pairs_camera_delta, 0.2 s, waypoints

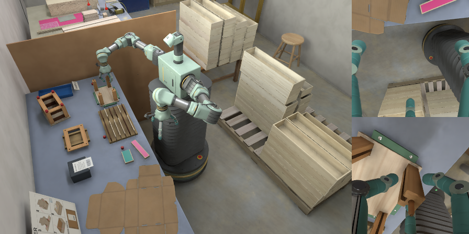R -569 -313 2200, 0 70 72, 90 -32 31, 45, tips 0 -30 147, 26 15 146, -26 15 147. L -72 56 1517, 0 70 72, -76 -47 45, 142, tips 0 82 147, 71 -41 147, -71 -41 147. Base. Camera 1444, 0 -70 -72

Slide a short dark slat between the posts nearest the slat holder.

R: position x=+0 y=-16 z=-16 grip=-1 thumb thumb_x=+0 thumb_y=+0 thumb_z=+0 index index_x=+0 index_y=+0 index_z=+0 middle middle_x=+0 middle_y=+0 middle_z=+0 | L: position x=+0 y=+0 z=+0 rotation rx=+0.1 ry=-0.1 rz=+0.0 | base forward=+0 left=+0 turn_left=+0.0
